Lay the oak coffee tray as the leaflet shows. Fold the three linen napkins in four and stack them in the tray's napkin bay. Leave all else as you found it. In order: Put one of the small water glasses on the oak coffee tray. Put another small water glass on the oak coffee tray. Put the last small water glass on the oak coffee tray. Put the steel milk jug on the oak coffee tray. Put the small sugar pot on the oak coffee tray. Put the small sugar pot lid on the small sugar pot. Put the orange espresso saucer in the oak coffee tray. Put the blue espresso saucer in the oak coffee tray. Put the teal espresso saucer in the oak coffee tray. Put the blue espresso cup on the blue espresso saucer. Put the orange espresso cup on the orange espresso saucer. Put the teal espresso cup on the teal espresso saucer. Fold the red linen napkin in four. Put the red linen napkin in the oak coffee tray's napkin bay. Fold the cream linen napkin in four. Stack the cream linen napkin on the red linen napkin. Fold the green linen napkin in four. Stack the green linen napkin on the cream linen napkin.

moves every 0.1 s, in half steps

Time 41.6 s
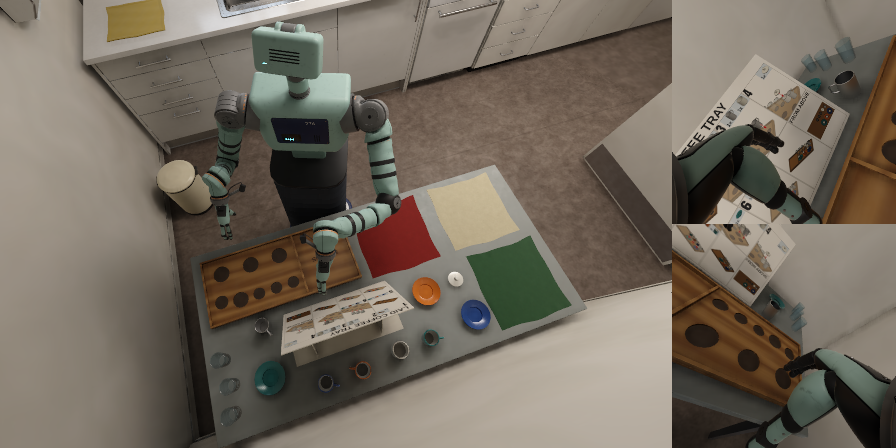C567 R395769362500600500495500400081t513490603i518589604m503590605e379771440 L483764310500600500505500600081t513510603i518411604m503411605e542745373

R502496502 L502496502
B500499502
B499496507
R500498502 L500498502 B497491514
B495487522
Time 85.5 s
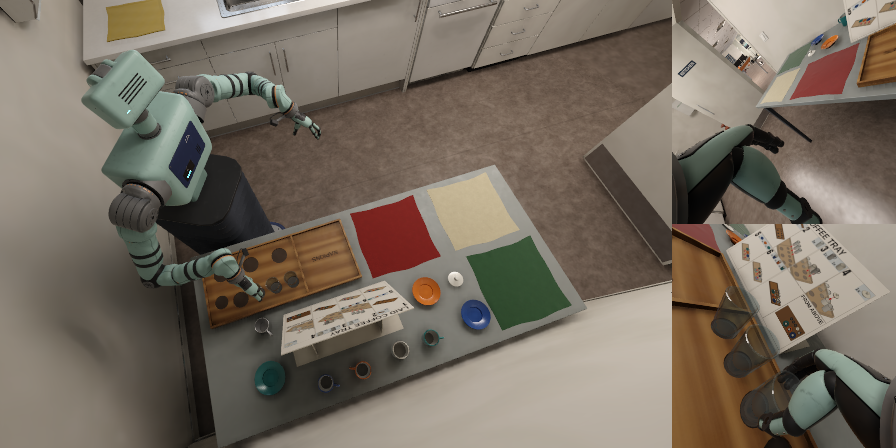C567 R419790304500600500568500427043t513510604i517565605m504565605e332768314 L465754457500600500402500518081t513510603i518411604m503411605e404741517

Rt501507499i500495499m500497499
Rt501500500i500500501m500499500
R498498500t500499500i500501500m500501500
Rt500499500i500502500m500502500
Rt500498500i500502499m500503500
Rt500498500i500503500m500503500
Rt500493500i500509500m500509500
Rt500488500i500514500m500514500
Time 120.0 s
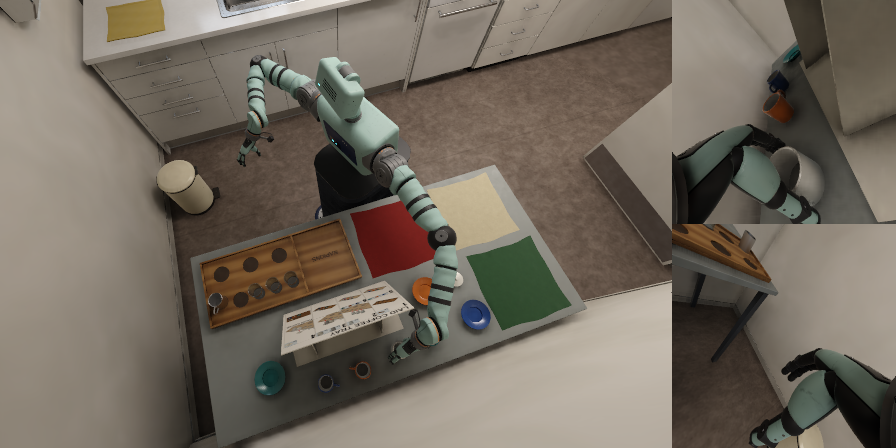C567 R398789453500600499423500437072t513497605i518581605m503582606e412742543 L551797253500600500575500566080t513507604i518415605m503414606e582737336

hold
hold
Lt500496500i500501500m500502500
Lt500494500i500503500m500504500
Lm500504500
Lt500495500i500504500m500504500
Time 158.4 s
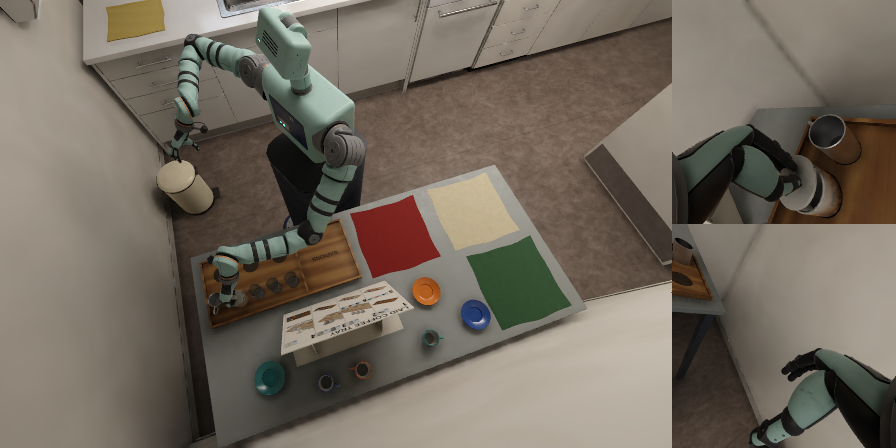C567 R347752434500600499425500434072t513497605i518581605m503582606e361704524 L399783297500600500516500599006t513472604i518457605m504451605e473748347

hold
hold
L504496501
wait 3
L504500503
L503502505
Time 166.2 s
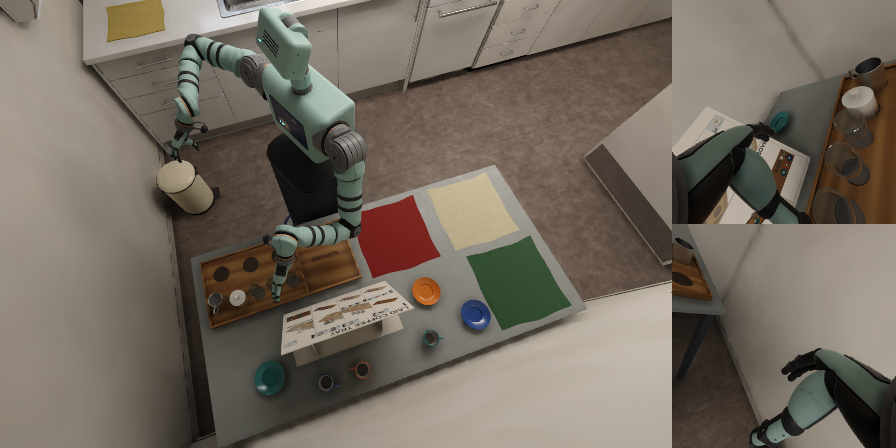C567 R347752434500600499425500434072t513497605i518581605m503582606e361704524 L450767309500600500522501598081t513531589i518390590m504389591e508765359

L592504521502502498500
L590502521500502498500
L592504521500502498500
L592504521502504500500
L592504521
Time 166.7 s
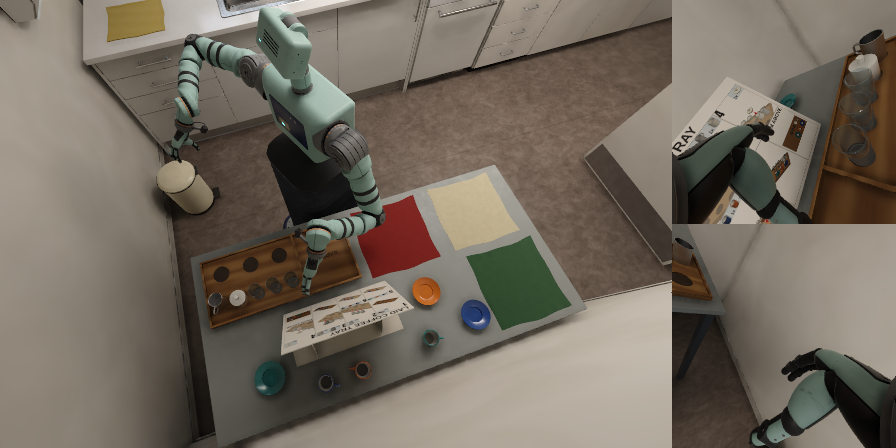C567 R347752434500600499425500434072t513497605i518581605m503582606e361704524 L475768314499600500525500597081t513531589i518390590m504389591e531765370

L590504521500502498500
L590502521
L590502521500502500500
L592504521500502500500
L590504521500502500500
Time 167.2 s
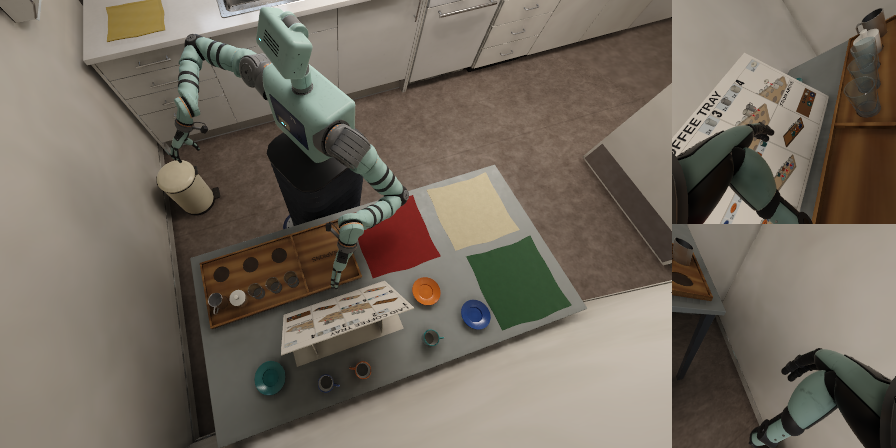C567 R347752434500600499425500434072t513497605i518581605m503582606e361704524 L500770320500600500527500596081t513531589i518390590m504389591e552758387

L590502519
L590504517
L589508513500496498500
L590510507500490498500e515478562
L589512501500486500500
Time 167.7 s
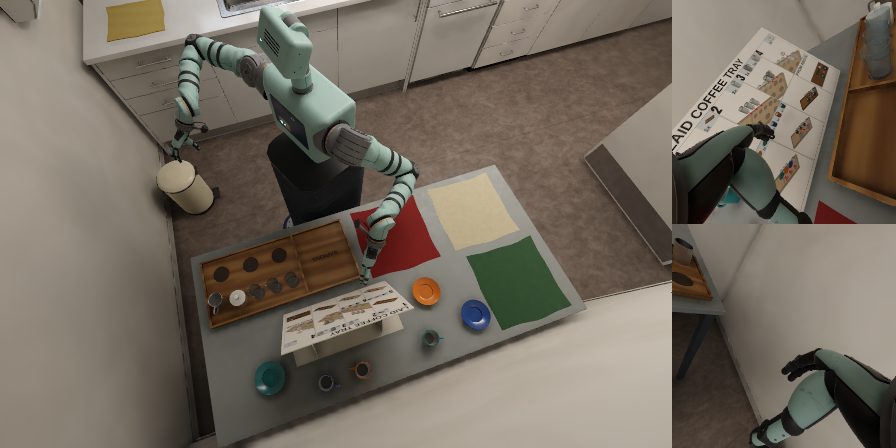C567 R347752434500600499425500434072t513497605i518581605m503582606e361704524 L525772324500600500523500597081t513531589i518390590m504389591e563749407

L590512497500482500500
L590512497500482498500
L590514499500484498500
L590514499500484500500e499494524
L590512497498482500500
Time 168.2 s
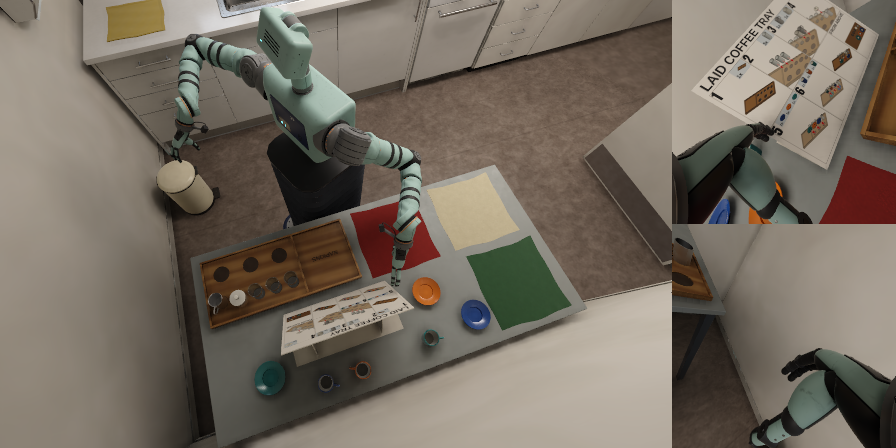C567 R347752434500600499425500434072t513497605i518581605m503582606e361704524 L550776323499600500507500600081t513531589i518390590m504389591e564745416

L588512496498482498500
L587514494500484498500
L584516487500486498500
L573524471500490498500
L560532454500494498500e501514453
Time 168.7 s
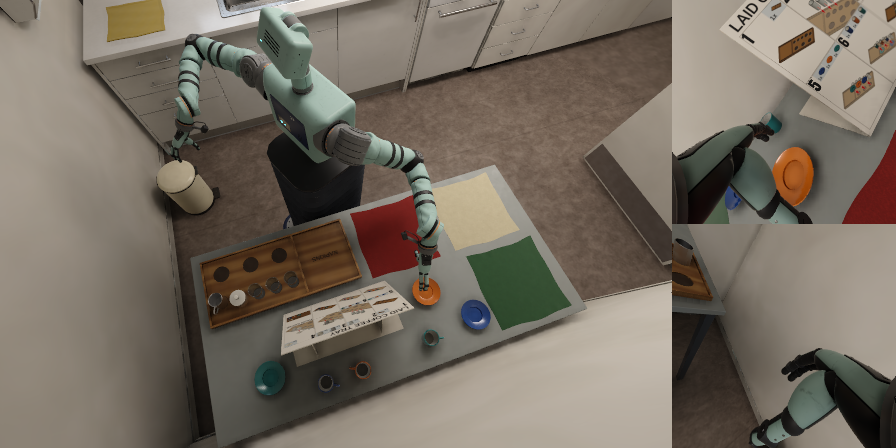C567 R347752434500600499425500434072t513497605i518581605m503582606e361704524 L573782318500600501495499600081t513531589i518390590m504389591e566743415

L549540444
L542542441
L532540451
L521538465
L508534481
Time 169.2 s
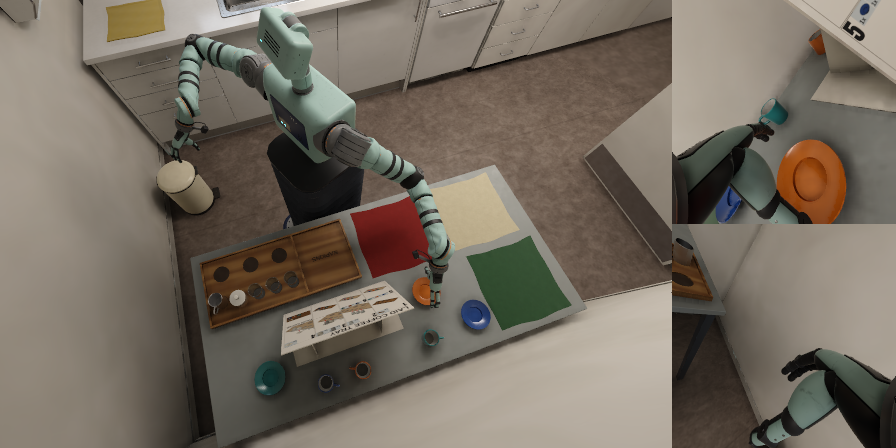C567 R347752434500600499425500434072t513497605i518581605m503582606e361704524 L582794306500600501494499600081t513531589i518390590m504389591e566747400

L499528496
L498514500
L498502500
hold
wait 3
L498496502
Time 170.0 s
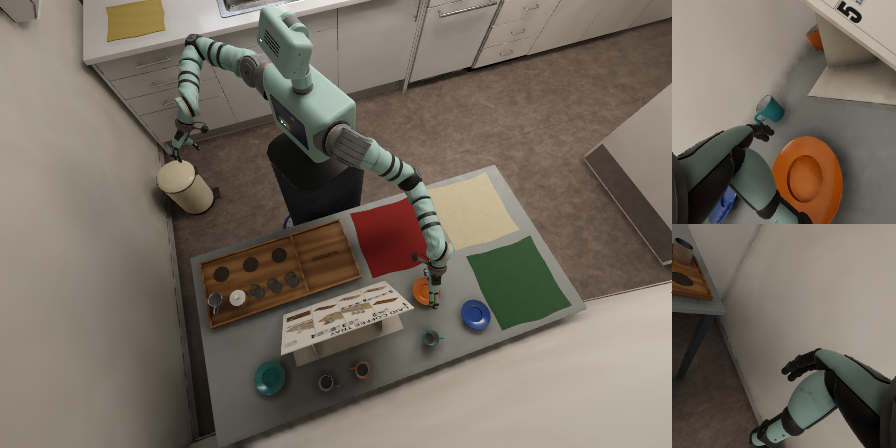C567 R347752434500600499425500434072t513497605i518581605m503582606e361704524 L582797306500600500494500600081t513531589i518390590m504389591e564748399

L496496501
hold
hold
hold
L498504498t500499501i500502501m500501500
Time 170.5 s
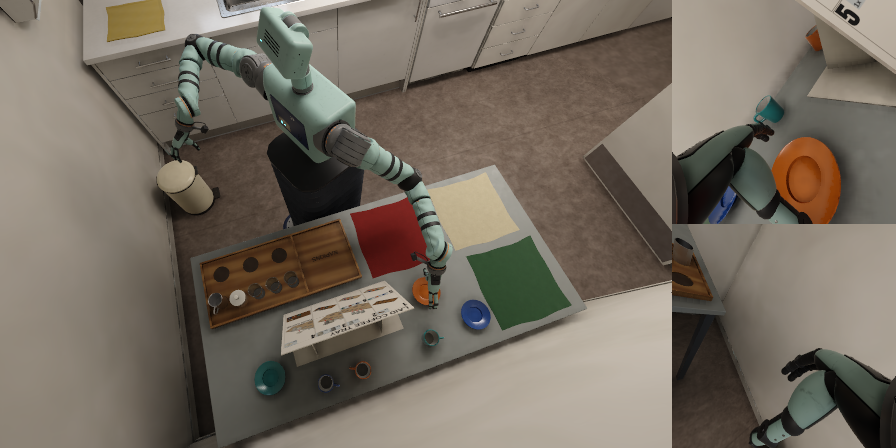C567 R347752434500600499425500434072t513497605i518581605m503582606e361704524 L582797306500600500494500600081t513531589i518390590m504389591e564748399

L498510498t500497503i500504502m500502501
L500514500t500499502i500501501m500501501
L498520500498498502500t500497503i500502502m500501501
L498520498t500495504i500504503m500502502
L498518498t500500501i500501501
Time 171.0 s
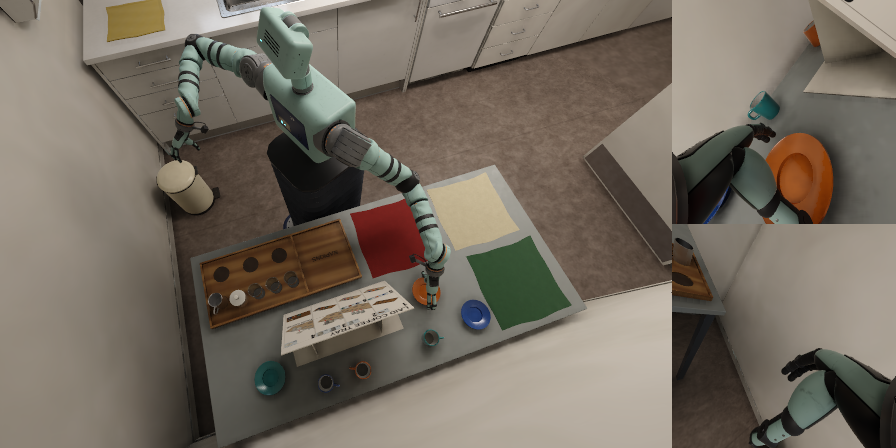C567 R347752434500600499425500434072t513497605i518581605m503582606e361704524 L581802305500600500494500600081t513527593i518394593m504392593e562750398

L500514500t500499501i500501501m500501501
L500508500t500502498i500498499
hold
L498500500
hold
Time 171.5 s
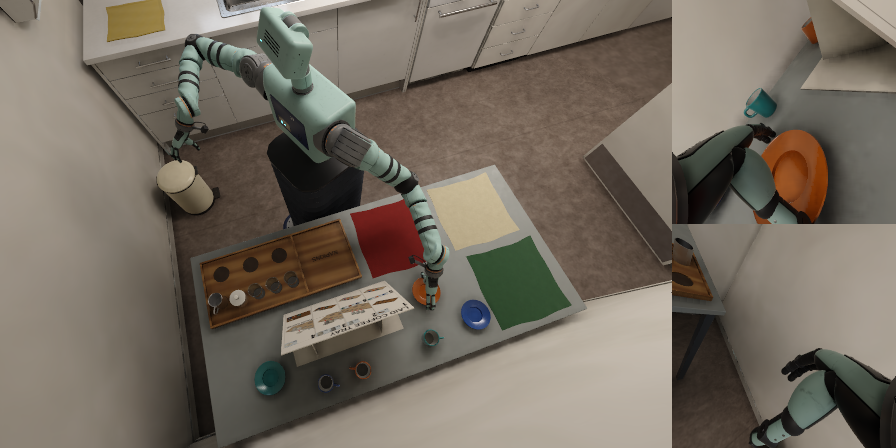C567 R347752434500600499425500434072t513497605i518581605m503582606e361704524 L581804305500600500494500600081t513528592i518393593m504392593e561751398

hold
L500496500t500498502i500503503m500503502
Lt500496504i500506504m500505504
Li500506505
Li500507505m500505504
Lt500498502i500506504m500505504
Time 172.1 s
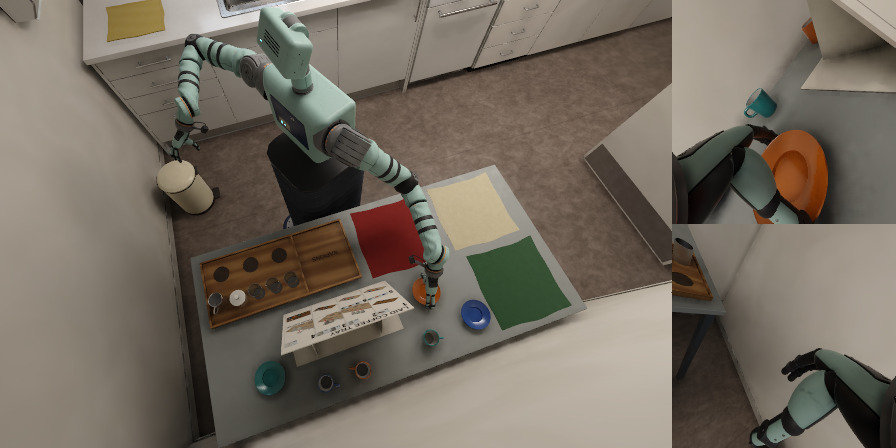C567 R347752434500600499425500434072t513497605i518581605m503582606e361704524 L581804305500600500494500600081t513525595i518400598m504398598e561751398

Lt500503497i500508504m500505503
Li500502501m500505503
Lm500505503
Lm500505503
Lm500505503
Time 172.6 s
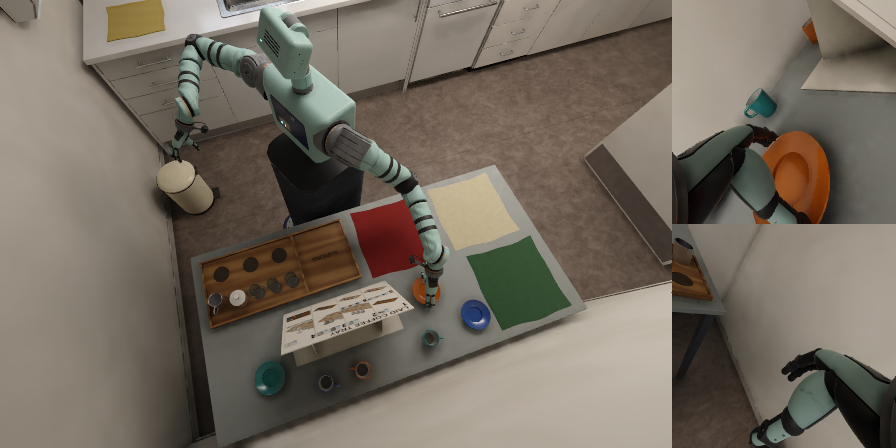C567 R347752434500600499425500434072t513497605i518581605m503582606e361704524 L581804305500600499494500600081t513528592i518402599m504405603e561751398

Lm500505503
Lm500505502
Li500502501m500501500
Lt500496503i500505502m500501500
Lt500492505i500508503m500503500
Lt500490506i500509503m500505501
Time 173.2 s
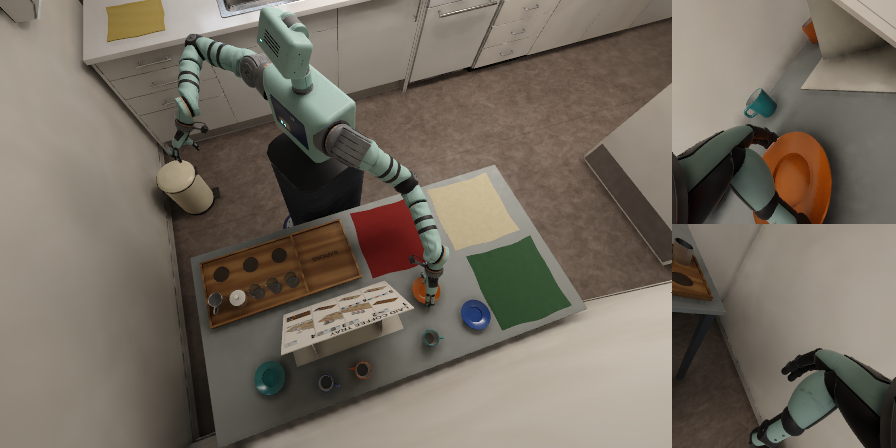C567 R347752434500600499425500434072t513497605i518581605m503582606e361704524 L581804305500600500494500600081t513525594i518405601m504408604e561751398

Lt500493504
Lt499494503i499510504m500508502
Lt498496502i499511504m500509502
Lt497497501i499512504
Lt496497501
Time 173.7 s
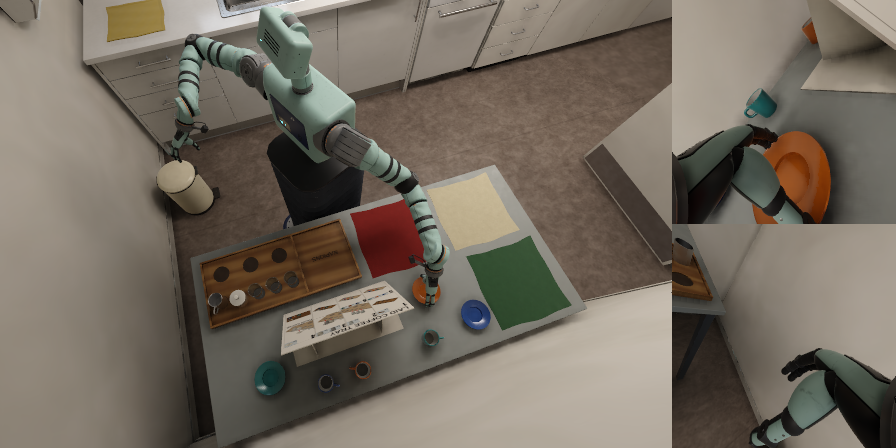C567 R347752434500600499425500434072t513497605i518581605m503582606e361704524 L581804305500600500494500600081t515521598i518405601m503409604e561751398

hold
L500496500t496498500i500511504m501509502
L500490500e498504502
L500484502t496498500i500512504
L500480502
L499474504t498497501i499509503m501509501
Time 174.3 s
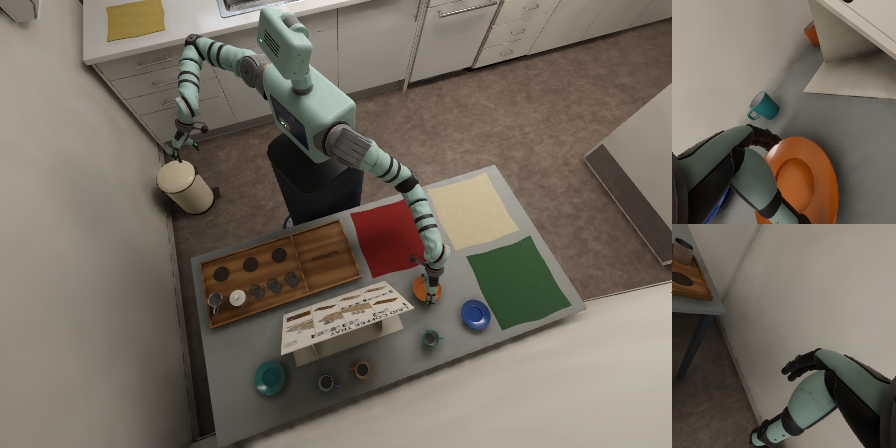C567 R347752434500600499425500434072t513497605i518581605m503582606e361704524 L581801305500600500493500600081t511520598i518414604m504416606e562751398

L499472504t502488505i499508503m500507499
L500474502t502486505i499507502
L498480502t502502500i500497500m499499499
L498488502t501503500i500500499m500502500
L500494500t500501501m500505500
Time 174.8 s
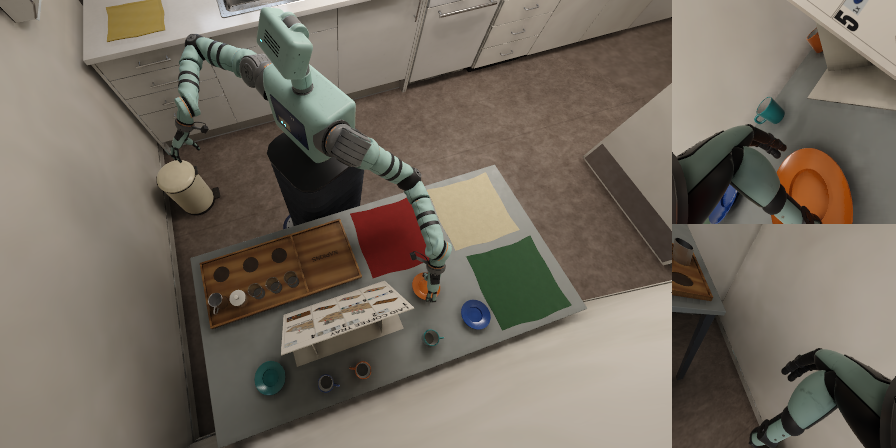C567 R347752434500600499425500434072t513497605i518581605m503582606e361704524 L581796306500600500493500600081t513514601i517418606m504421605e564749400

Lt500496502m500505500
Lt500494502i500502499m500505500
Lt500495502i500504500m500505500
Li500504500m500505500
Lt500493501i500505500m500505500
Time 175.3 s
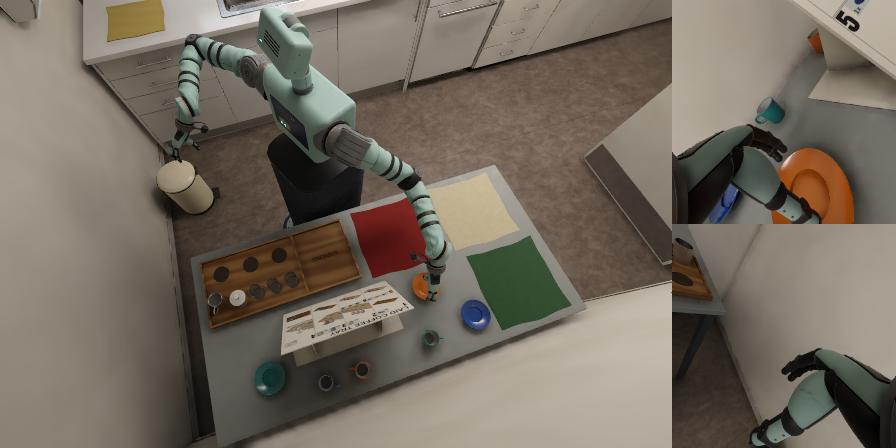C567 R347752434500600499425500434072t513497605i518581605m503582606e361704524 L581796306500600500494500600069t513508604i517423605m504429605e564749400

Li501504500m500505500
Lt500495500i501504500m500505500
Lt500496500i500505500m500505500
Lt500496500i500505500m500505500
Lt500495500i500505500m500505500
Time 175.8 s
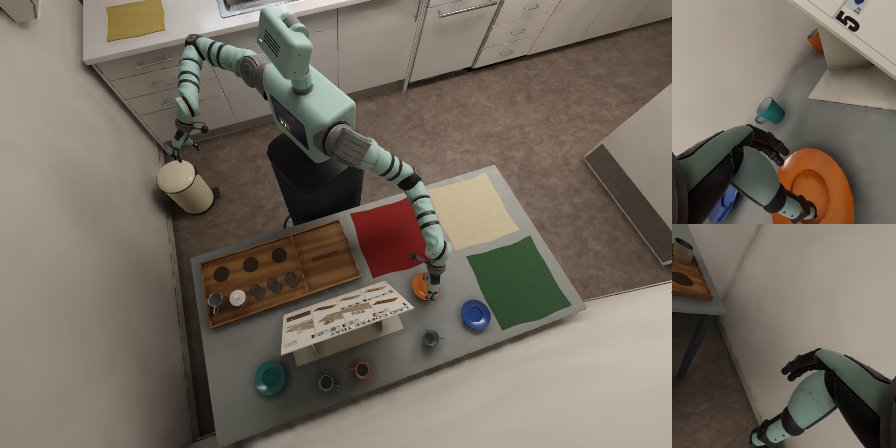C567 R347752434500600499425500434072t513497605i518581605m503582606e361704524 L581796306500600500494500600054t513500605i518430605m504436605e564749400

Lt500496500i500505500m500505500
Lt500496500i500505500m500505500
Lt500496500i500505500m500505500
Lt500495500i500505500m500505500
Lt500495500i500505500m500505500
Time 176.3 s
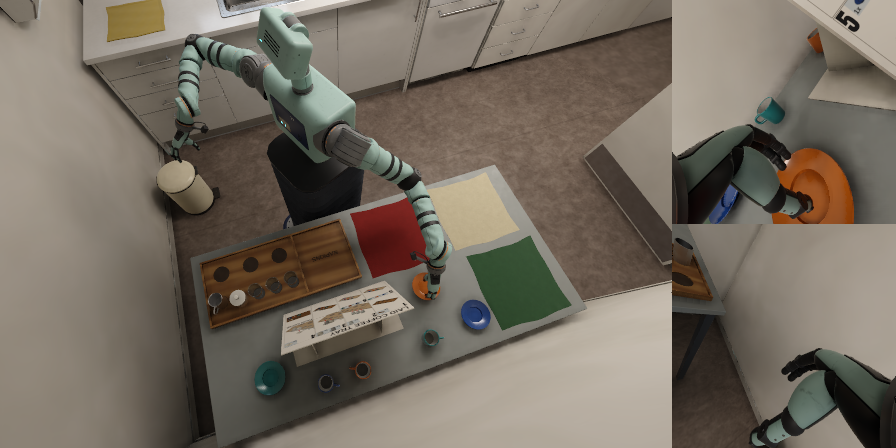C567 R347752434500600499425500434072t513497605i518581605m503582606e361704524 L581796306500600500494500600041t513494605i518437605m504444605e564749400

Lt500495500i500505500m500505500
Lt500495500i500505500m500505500
Lt500494500i500505500m500505500
Lt500494500i500505500m500505500
Lt500494500i500505500m500505500
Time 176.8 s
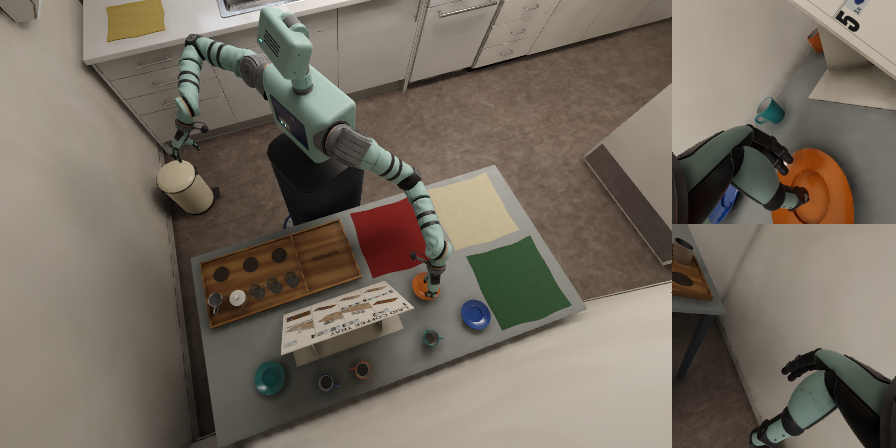C567 R347752434500600499425500434072t513497605i518581605m503582606e361704524 L581796306500600500494500600026t513486605i518445605m504451606e564749400

Lt500494500i500506500m500506500
Lt500494500i500506500m500506500
Lt500494500i500506500
Lt500494500i500506500
Lt500493500i500506500
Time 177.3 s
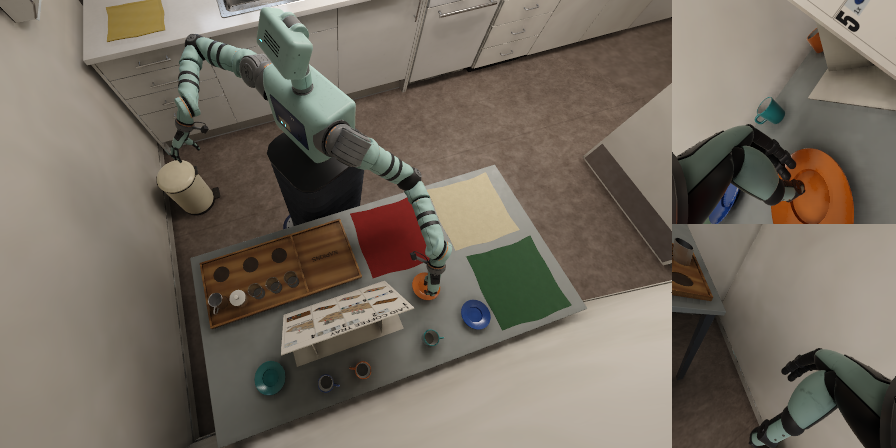C567 R347752434500600499425500434072t513497605i518581605m503582606e361704524 L581796306500600500494500600010t513478605i518453606m504458606e564749400

Lt500493500i500505500
Lt500493500
Lt500499500i500493500m500490500
L500498502498500500500t500507500i500486500m500486500
L501498504t500513500i500484500m500482500
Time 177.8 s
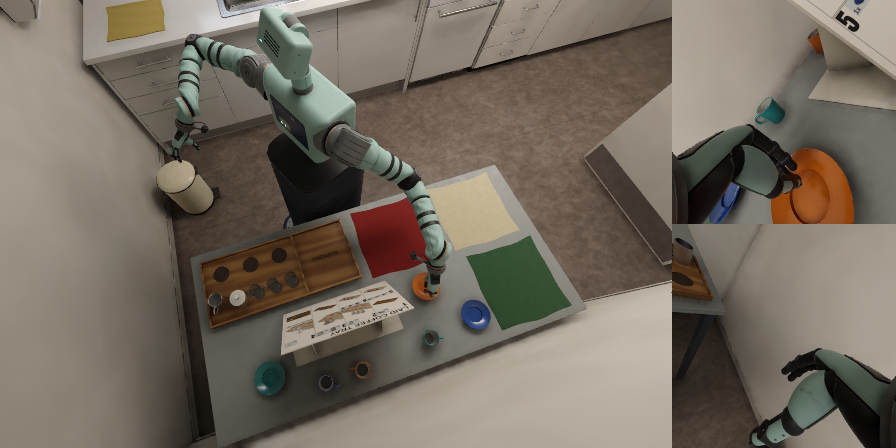C567 R347752434500600499425500434072t513497605i518581605m503582606e361704524 L581796306500600499493501600008t513473605i518452606m504452605e564749400

L501498506496500499500t500517500i500479500m500483500
L500498508494500499500t500519500i500479500m500483500
L502498509494500499500t500519500i500479500m500480500
L502498509494500499500t500519499i500480499m500479500
L502498509494500501500t500519497i500482497m500478498
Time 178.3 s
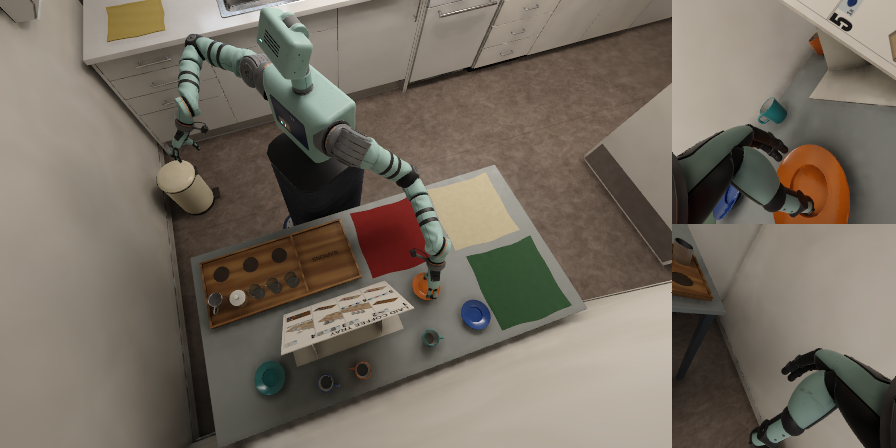C567 R347752434500600499425500434072t513497605i518581605m503582606e361704524 L582796308501600494494506600064t513499605i518421606m504423606e562750404

L502498509494502501500t500519494i500482494m500481496
L501498506t500518492i500483491m500484494
L501498506496500499500t500518490i500485490m500482490
L501498504t498514491i500486490m500488492
L502498502t500508493m500490492
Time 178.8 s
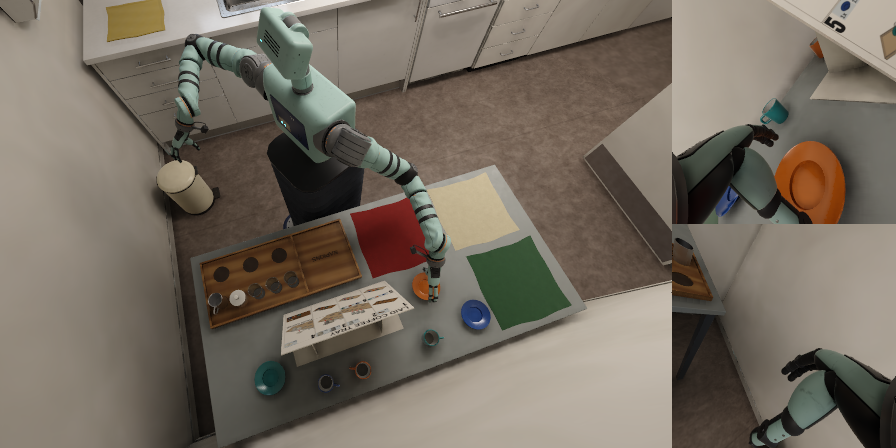C567 R347752434500600499425500434072t513497605i518581605m503582606e361704524 L582796310501599490494510599081t513526595i518397595m504396597e561751406

Lt500504496m500495496
hold
hold
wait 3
L498502500
L498510500
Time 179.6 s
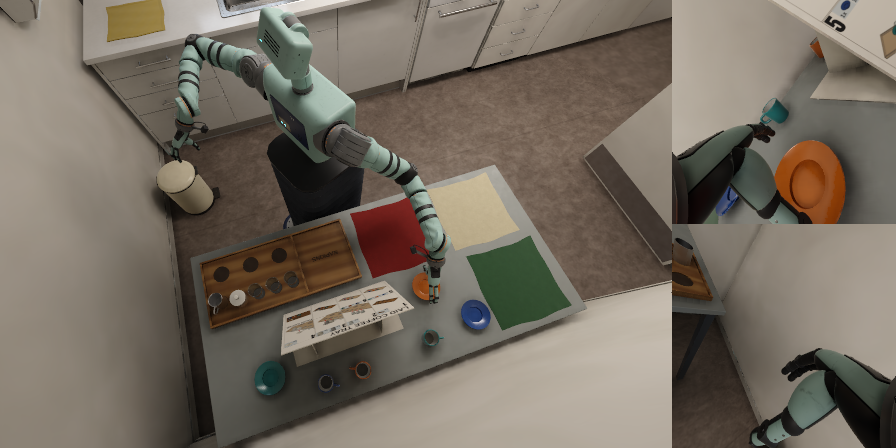C567 R347752434500600499425500434072t513497605i518581605m503582606e361704524 L582796310501599490494510599081t513530591i518392591m504391593e561751407

L500518502
L500522502
L498522500
L498522500
L500516500
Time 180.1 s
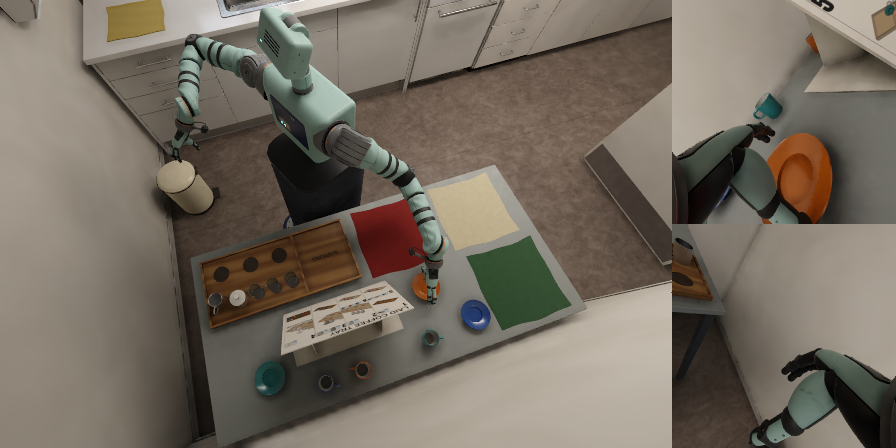C567 R347752434500600499425500434072t513497605i518581605m503582606e361704524 L582803310500599490494510599081t513530591i518392591m504391593e559753406

L500510500498500500500
hold
hold
hold
hold
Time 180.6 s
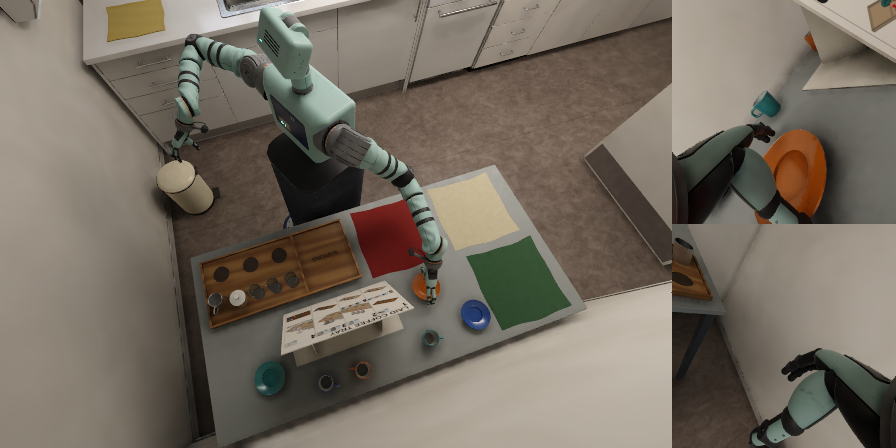C567 R347752434500600499425500434072t513497605i518581605m503582606e361704524 L582804310501599489494511599081t513530591i518392591m504391593e559753406

hold
hold
Li500503502m500503502
Li500505504m500505504
Li500505504m500505504
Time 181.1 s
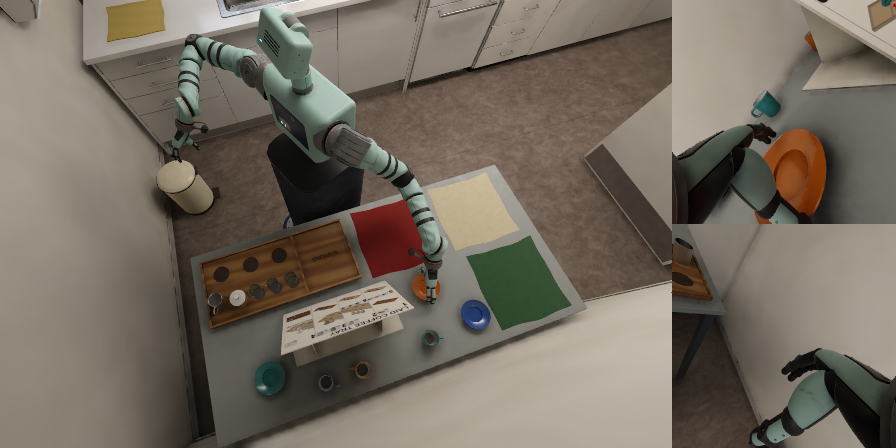C567 R347752434500600499425500434072t513497605i518581605m503582606e361704524 L582804310501599489494511599081t513530591i518395594m504395595e559753406

Li500505504m500505504
Li500505504m500505504
Li500505504m500505504
Li500506504m500505504
Li500502501m500506504
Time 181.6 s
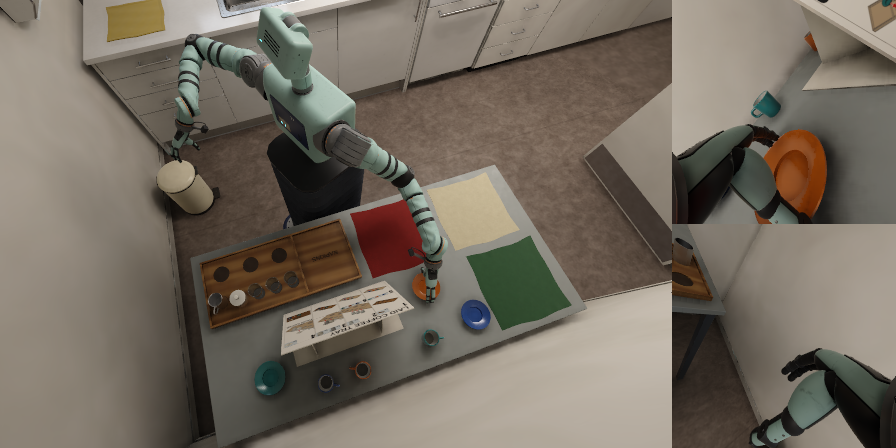C567 R347752434500600499425500434072t513497605i518581605m503582606e361704524 L582804310501599489494511599081t513530591i518400599m504401601e559753406

Lm500507503
Lt500497502i500505502m500502500
Lt500494504i500508504
Lt500492505i500510504m500502499
Li499508503m500503500
Lt500494504i499509504m500505502
Lt500494504
Lm500504501
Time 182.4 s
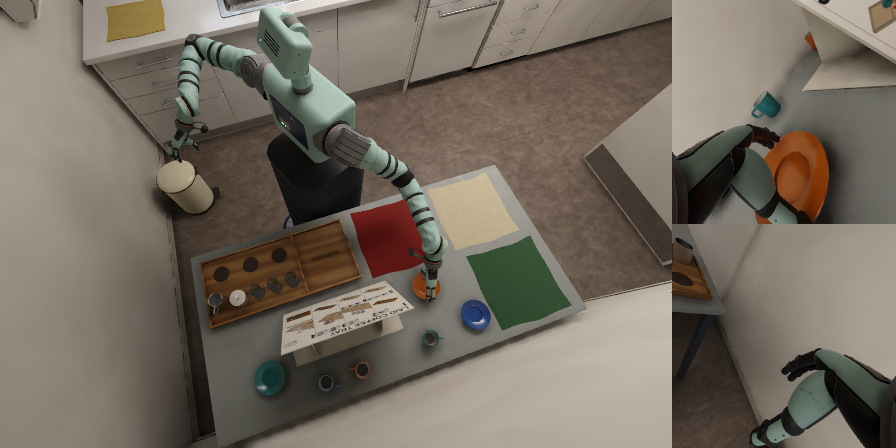C567 R347752434500600499425500434072t513497605i518581605m503582606e361704524 L582804310501599489494511599081t513525594i518403600m503404602e559753405

hold
Lt499494503i500511504m500505501
Lt498495502i500512504m500506501
Li499514504m500507501
Lt498496501i499515504m501508501
Lt498496502i499516505m501509502
Lt498496502i499517505
hold
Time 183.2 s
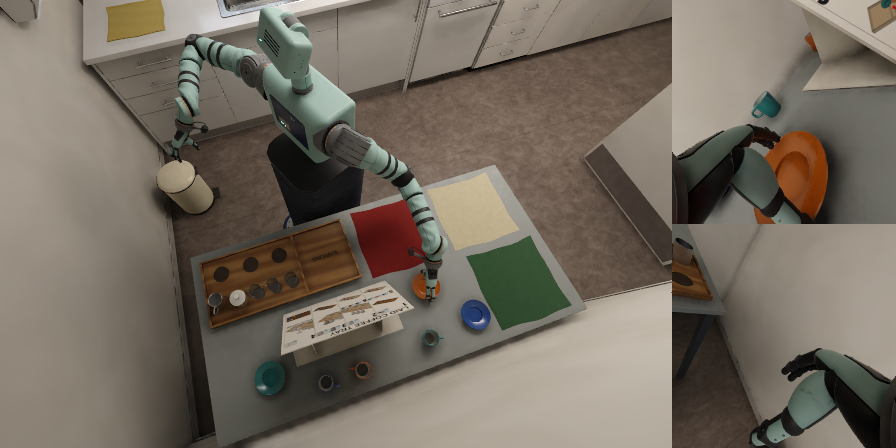C567 R347752434500600499425500434072t513497605i518581605m503582606e361704524 L582804310501599489494511599081t514519598i519404600m503404602e559753406

Lt497494502i498518505m501510502
L500500500t498493502i498519505
L500496500
L500494500t498492503i499521505m501511502
L500490498
L500488500t497491503i499522505m501513502
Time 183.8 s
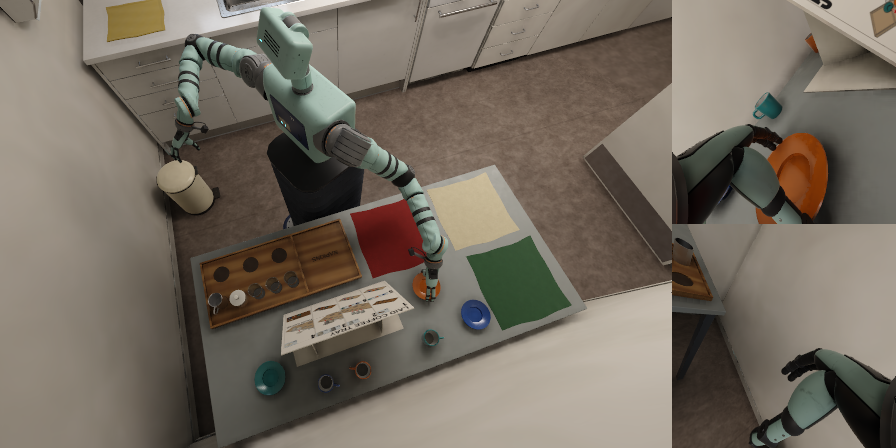C567 R347752434500600499425500434072t513497605i518581605m503582606e361704524 L582802310501599489494511599081t513519599i519410602m504407602e559753406

L500490500t498489504
L500496500t501476506i499518504m500515503
L500496498t502471505i499515502m500516502
Lt502473503i499514500m499513501
Lt501481500i500510498
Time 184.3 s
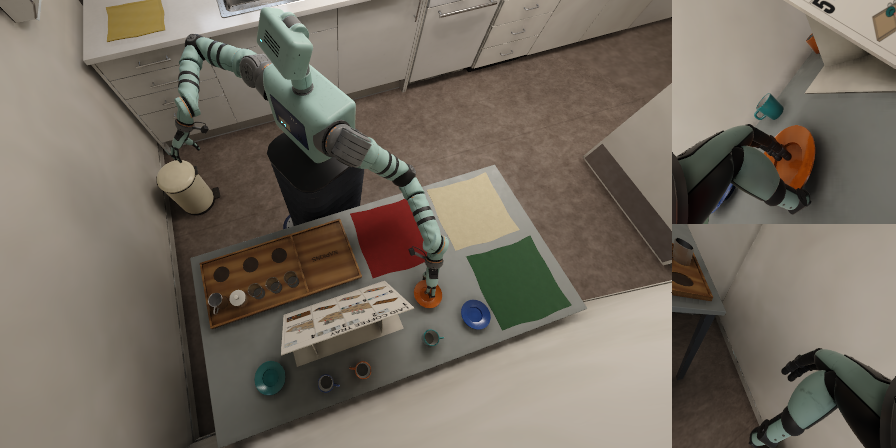C567 R347752434500600499425500434072t513497605i518581605m503582606e361704524 L582802310501599489494511599041t513487606i517439607m504428605e560752406

Lt502475495i500519493m500519497
Lt501479494i500517494m500519497
Lt502479492i500519493m500521496
Lt501486494i500514496m500515498
Lt500491497i500511498m500508500
